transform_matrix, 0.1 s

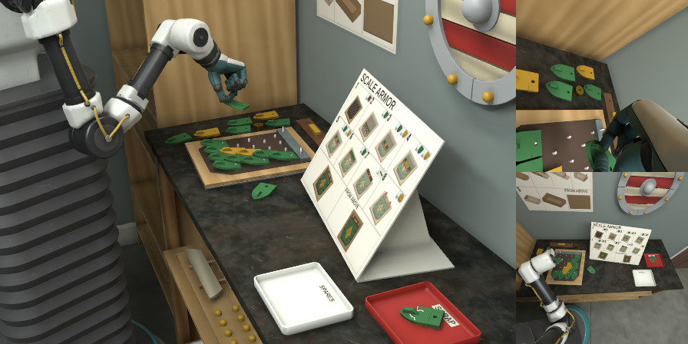R 421 -264 146, 9 -24 -97, 94 35 0, 0, tips 17 37 106, 19 55 108, 7 45 66, -10 41 59, -21 41 53. Base. Camera -602 -1527 748, 59 68 -44, 74 -67 -4
matrix: -0.343 0.935 0.088 0.421 0.903 0.354 -0.245 -0.264 -0.260 -0.004 -0.966 0.146; gripper: 0.000; thumb: 0.017 0.037 0.106; index: 0.019 0.055 0.108; middle: 0.007 0.045 0.066; ring: -0.010 0.041 0.059; little: -0.021 0.041 0.053
base: 0.000 0.000 0.000

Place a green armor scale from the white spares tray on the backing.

matrix: -0.342 0.935 0.091 0.421 0.903 0.354 -0.243 -0.266 -0.259 -0.001 -0.966 0.146; thumb: 0.018 0.039 0.105; index: 0.019 0.053 0.106; middle: 0.007 0.044 0.066
base: 0.012 0.036 0.017
